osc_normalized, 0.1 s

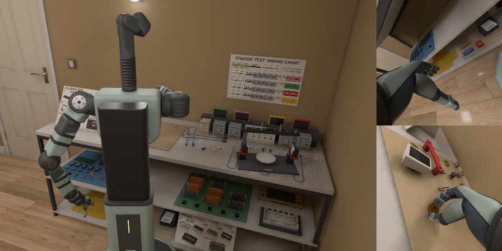R 567 63 801, 1 1 -100, 99 17 1, 24, tips 13 21 104, 20 58 106, 5 58 105, -8 34 56. L 167 304 527, 1 -2 -100, -100 0 -1, 81, tips 13 10 103, 18 -89 104, 3 -90 105, -11 -90 102. Base. Camera -1079 -199 1620, 91 -5 -40, -4 -100 3

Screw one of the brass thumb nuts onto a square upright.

[0.000, 0.000, 0.000, 0.000, 0.000, 0.000, 0.66, 0.003, 0.048, -0.009, -0.002, -0.030, -0.008, 0.000, -0.023, -0.009, 0.000, 0.000, -0.013, 0.000, 0.000, 0.000, 0.000, 0.000, 0.000, -1.00, 0.000, 0.000, 0.000, 0.000, 0.000, 0.000, 0.000, 0.000, 0.000, 0.000, 0.000, 0.000, 0.000, 0.000, 0.000]
